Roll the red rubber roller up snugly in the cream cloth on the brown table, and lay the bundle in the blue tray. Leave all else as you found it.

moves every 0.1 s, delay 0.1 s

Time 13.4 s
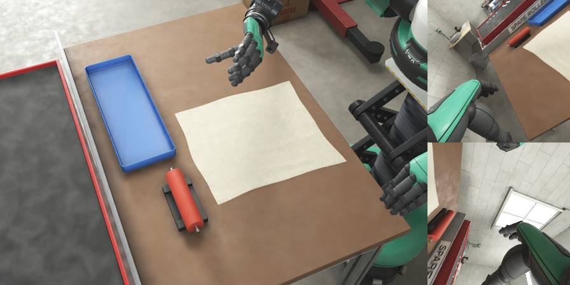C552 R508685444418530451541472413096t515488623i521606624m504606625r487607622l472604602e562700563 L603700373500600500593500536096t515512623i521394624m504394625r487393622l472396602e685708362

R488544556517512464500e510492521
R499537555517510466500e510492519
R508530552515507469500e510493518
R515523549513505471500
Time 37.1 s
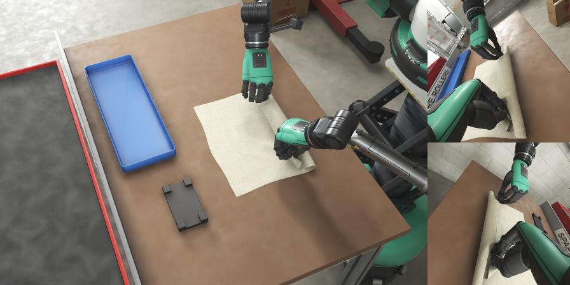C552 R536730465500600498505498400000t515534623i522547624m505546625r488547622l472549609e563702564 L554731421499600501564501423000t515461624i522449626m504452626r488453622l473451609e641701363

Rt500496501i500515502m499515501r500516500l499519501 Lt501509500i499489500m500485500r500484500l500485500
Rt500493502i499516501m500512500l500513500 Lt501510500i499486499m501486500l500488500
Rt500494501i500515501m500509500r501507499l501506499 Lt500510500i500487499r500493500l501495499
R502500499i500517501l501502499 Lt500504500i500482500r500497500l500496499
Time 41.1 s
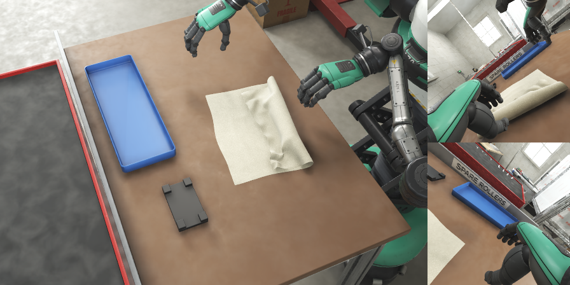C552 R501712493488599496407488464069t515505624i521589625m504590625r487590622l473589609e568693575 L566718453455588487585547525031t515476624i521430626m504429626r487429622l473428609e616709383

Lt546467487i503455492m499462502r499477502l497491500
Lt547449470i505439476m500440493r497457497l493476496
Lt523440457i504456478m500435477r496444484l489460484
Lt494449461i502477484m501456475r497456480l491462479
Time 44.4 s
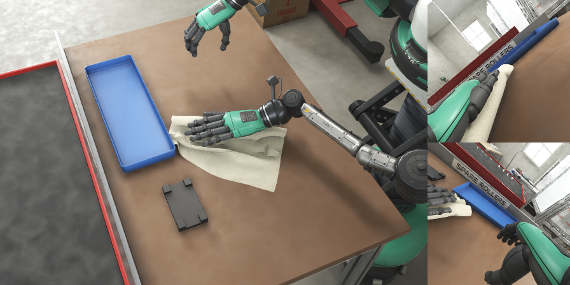C552 R501712493488599496407488464070t515505624i521589625m504590625r487590622l473589609e568693575 L510745441454588492587547515030t555397575i527357597m504346602r482355597l460377585e613708386

L500492500
L501477501
L513472504
R501499500 L534480509e510493486
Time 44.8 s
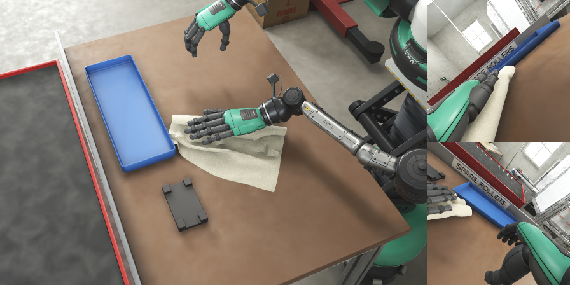C552 R501712493488599496407488464070t515505624i521589625m504590625r487590622l473589609e568693575 L510742441454588492587547515030t555397574i527357597m504346602r482355597l460377585e613706385

L550492512e515499483
L556498514e517503485
L552504514e514507489
L542509513t500499500e511508494
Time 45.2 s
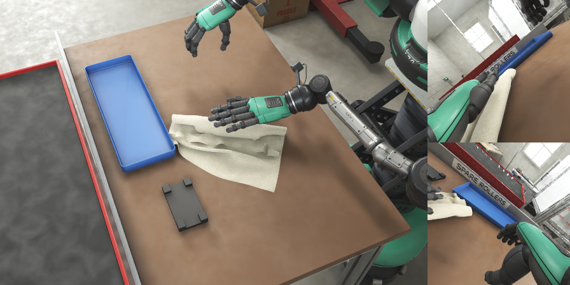C552 R501712493488599496407488464070t515505624i521589625m504590625r487590622l473589609e568693575 L524736444453588492587548515030t555397574i527357597m504346602r482355597l460377585e618706379

L528512510e506508498
L513506505
L504502501
hold
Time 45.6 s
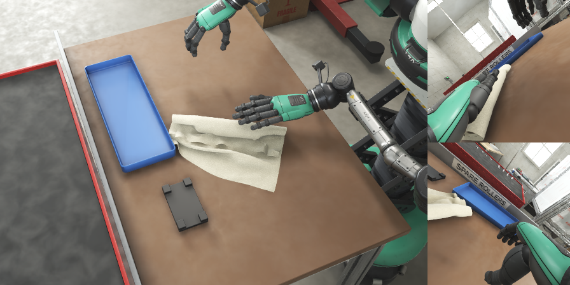C552 R501712493488599496407488464070t515505624i521589625m504590625r487590622l473589609e568693575 L539739448453588492587548515029t556396574i527357597m504346602r482355597l460377585e621708378

hold
hold
R502501490500494500500 L502488495
R503503480500488500500 L505477488
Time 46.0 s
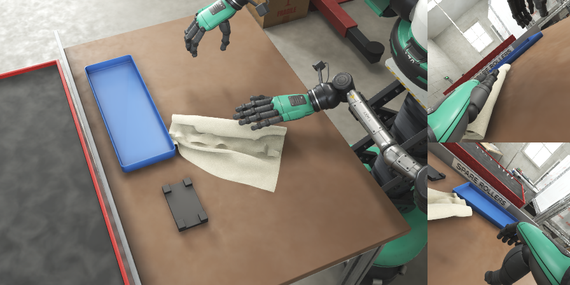C552 R501712493488599496407488464070t515505624i521589625m504590625r487590622l473589609e568693575 L540739448454588492587547515029t556396574i527357597m504346602r482355597l460377585e621708378

R505504472500483500500 L508473477
R506504469500481500500m500499500 L510476467500499500500e523484477
R506503467500481500500 L511483458500498500500e532484474
R505503467500481500500 L512490453500497500500e538486474
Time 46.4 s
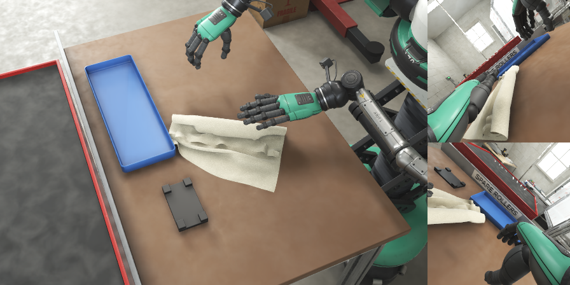C552 R503714483490599494417488445069t515505624i521589625m504589625r487590622l473589609e565695571 L542730440453588492587547515029t556396574i527357597m504346602r482355597l460377585e627703371

R505504468499481500500 L512493451500497500500
R505505468499481500500r500499500e491502481 L513493451500497500500
R505504468500481500500 L513493451500497500500
R505503468500481500500 L513493451500497500500
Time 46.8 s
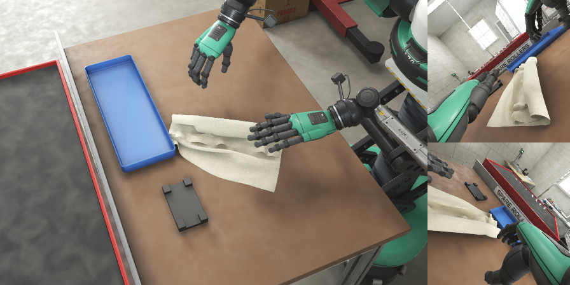C552 R505715469492599491435488425069t515505624i521589625m504589625r487590622l473589609e561697563 L547726420454588490586547519029t556396574i527357597m504346602r482355597l460377585e644698361

R506504468499480500500 L513494451500497499500
R505504468499481500500t500501500i500499500 L512493451500497500500
R505504468500481500500 L511493454500497500500
R505504469500481500500 L511494459500497500500
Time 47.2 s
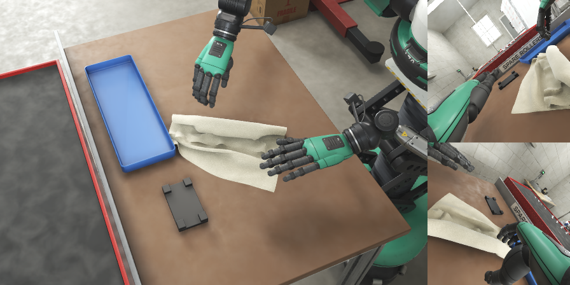C552 R507717455495599489459488410069t515505624i521589625m504589625r488589622l473589609e557698552 L552724399454588488585547522029t556396574i527357597m504346602r482355597l460377585e662693357

R505503473500484500500 L508496469
R503502480499488500500 L505497480500499500500
R502501489 L502498491
R500500497500498500500 L501499498
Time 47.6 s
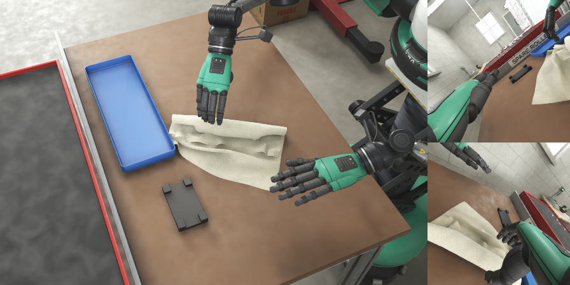C552 R508718445498599489479489403068t515505624i521588625m504589625r488589622l473589609e555699540 L555722387455588487585547525029t556396574i527357597m504346602r482355597l460377585e673689356

hold
hold
R501509500l500501500
R501519501i500499500r500499500
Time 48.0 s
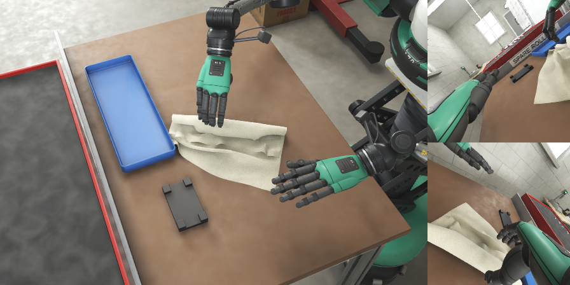C552 R508719443498599488483488402068t515505624i521588625m504589625r488589622l473589609e555698539 L555722385455588487585547525029t556396574i527357597m504346602r482355597l460377585e674689356

R500526501t500501500m500499500
R500526501t500502500i500497500m500497500r500498500l500499500
R500524500t500505500i500496500m500495500r500495500l500496500
R500521500m500499500r500496500e502506504
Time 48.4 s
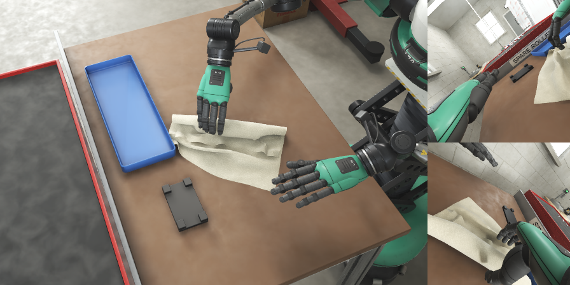C552 R508728443498599489482488402066t515506624i521587625m504588625r488588622l473589609e556703540 L555722385455588487585547525029t556396574i527357597m504346602r482355597l460377585e674689356

R501512500t501513499i500493500m500497499
Rt500501500i500499500m500499500
R500500500m500498500
Rt500501500i500497500m500498500r500497500l500497500
